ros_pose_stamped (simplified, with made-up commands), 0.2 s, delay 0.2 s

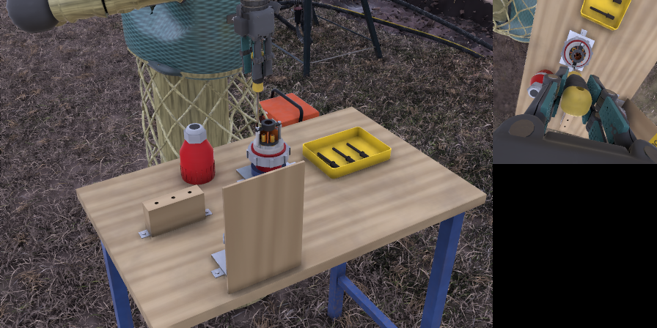R 611 -198 320, 0 3 -100, 100 0 0, 31. Base. Camera 1723 -943 913, -71 45 -54, 55 84 -2
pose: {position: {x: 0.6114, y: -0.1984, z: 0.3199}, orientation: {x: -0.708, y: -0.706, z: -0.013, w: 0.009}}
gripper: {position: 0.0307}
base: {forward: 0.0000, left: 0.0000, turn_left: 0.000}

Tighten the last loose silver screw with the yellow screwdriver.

pose: {position: {x: 0.6136, y: -0.1997, z: 0.3156}, orientation: {x: -0.936, y: -0.352, z: -0.014, w: 0.007}}
gripper: {position: 0.0215}
